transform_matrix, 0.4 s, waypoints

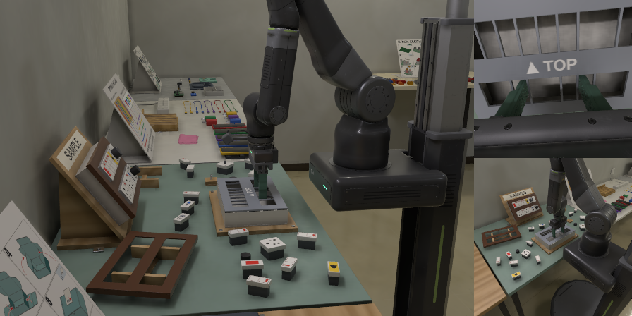R 334 2 62, 0 0 -100, 0 -100 0, 70. Base. Camera 552 1292 544, -11 -95 -29, -99 12 -1
matrix: 1.000 -0.003 -0.002 0.334 -0.003 -1.000 -0.004 0.002 -0.002 0.004 -1.000 0.062; gripper: 0.070
base: 0.000 0.000 0.000

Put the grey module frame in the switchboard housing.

matrix: 1.000 -0.004 0.000 0.334 -0.004 -1.000 -0.004 0.002 0.000 0.004 -1.000 0.057; gripper: 0.060
